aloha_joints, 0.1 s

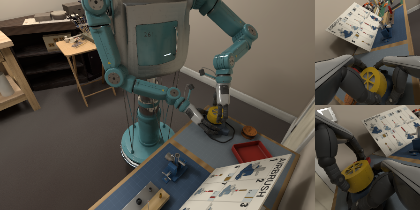R joints 20 -1 -61 70 -56 -29 152, 453 148 33, 33 85 -41, 93 -36 0, 84, tips 16 -2 125, 22 94 126, 5 100 126. L joints 48 45 -69 114 29 -64 48, 454 151 88, -1 2 -100, -94 35 1, 69, tips 15 -5 125, 21 -89 126, 4 -89 125. Torso joints 384. Base. Camera 900 -332 656, -69 30 -66, 38 92 2
[0.834, 0.786, -1.205, 1.982, 0.508, -1.117, 0.843, 0.72, 0.015, -0.005, 0.125, 0.021, -0.089, 0.126, 0.004, -0.089, 0.125, 0.343, -0.024, -1.061, 1.227, -0.984, -0.504, 2.645, 0.87, 0.016, -0.002, 0.125, 0.022, 0.094, 0.126, 0.005, 0.100, 0.126, 0.384, 0.000, 0.000, 0.000]

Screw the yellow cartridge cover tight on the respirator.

[0.977, 0.854, -1.327, 1.868, 0.921, -0.823, 0.273, 0.57, 0.017, -0.037, 0.121, 0.020, -0.070, 0.125, 0.005, -0.080, 0.124, 0.342, -0.026, -1.061, 1.217, -0.995, -0.498, 2.654, 0.72, 0.012, 0.028, 0.124, 0.020, 0.074, 0.127, 0.006, 0.087, 0.126, 0.384, 0.000, 0.000, 0.000]
